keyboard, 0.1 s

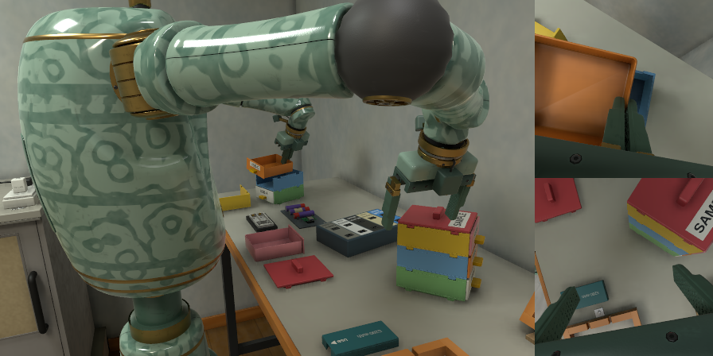R 243 254 656, -7 94 34, 97 -1 23, 110. L 46 319 1439, -27 88 40, 81 -1 58, 2. Base. Camera 454, -1 25 97, 100 6 0

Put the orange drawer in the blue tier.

L> f3 s1 x2
